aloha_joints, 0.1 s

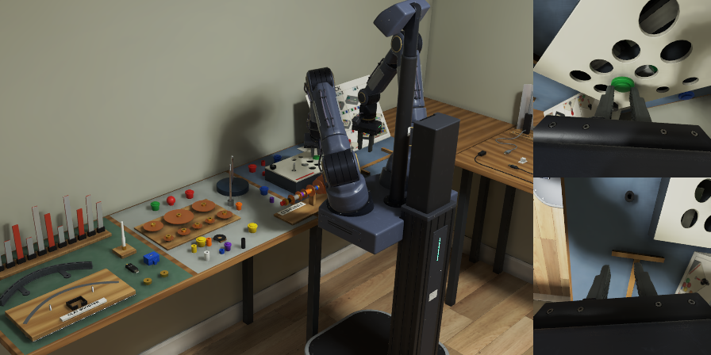R joints -20 23 -38 121 -9 35 68, 363 -291 122, 0 1 -100, 97 23 0, 35. L joints -40 63 -8 89 -24 8 13, 515 -167 82, 38 -38 -84, 70 71 0, 23. Torso joints 542. Base. Camera -1454 1953 1372, 66 -61 -44, -68 -73 0
[-0.705, 1.095, -0.135, 1.554, -0.424, 0.148, 0.221, 0.21, -0.346, 0.394, -0.668, 2.120, -0.153, 0.614, 1.185, 0.32, 0.542, 0.000, 0.000, 0.000]

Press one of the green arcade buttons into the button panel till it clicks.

[-0.696, 1.130, -0.141, 1.549, -0.425, 0.132, 0.220, 0.16, -0.343, 0.398, -0.666, 2.114, -0.150, 0.617, 1.183, 0.32, 0.541, 0.000, 0.000, 0.000]
